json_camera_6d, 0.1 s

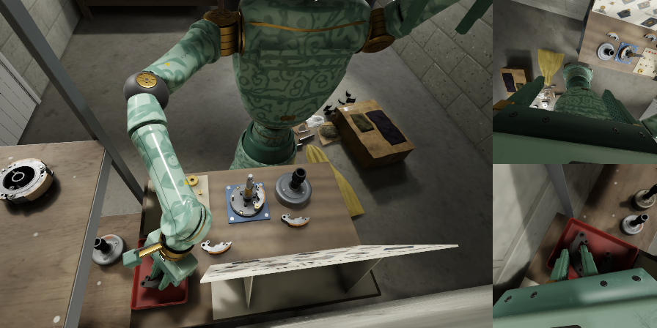R -198 261 548, -42 76 50, -72 -61 34, 23. L 352 -256 445, -6 58 81, -99 8 -13, 110. Base. Camera 1527, 6 -56 -83
{"right": {"position": [-0.198, 0.261, 0.548], "rotation": [-0.560, 0.216, -0.800, -0.716, -0.611, 0.336], "gripper": 0.023}, "left": {"position": [0.352, -0.256, 0.445], "rotation": [0.140, 0.811, -0.568, -0.988, 0.078, -0.132], "gripper": 0.110}, "base": [0.000, 0.000, 0.000]}

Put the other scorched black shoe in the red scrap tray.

{"right": {"position": [-0.198, 0.266, 0.555], "rotation": [-0.549, 0.216, -0.807, -0.729, -0.597, 0.336], "gripper": 0.000}, "left": {"position": [0.352, -0.256, 0.445], "rotation": [0.140, 0.811, -0.568, -0.988, 0.078, -0.132], "gripper": 0.110}, "base": [0.000, 0.000, 0.000]}
